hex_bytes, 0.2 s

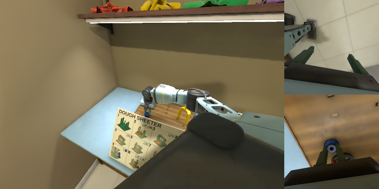R 45 590 549, 0 100 0, 91 0 -41, 26. L -257 1029 -284, 1 100 0, -83 0 -55, 110. Base. Camera 1446, 0 59 81, 100 0 0

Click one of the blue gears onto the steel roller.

7FE7F77A88197F57E4FFF800800800800800800000800800800
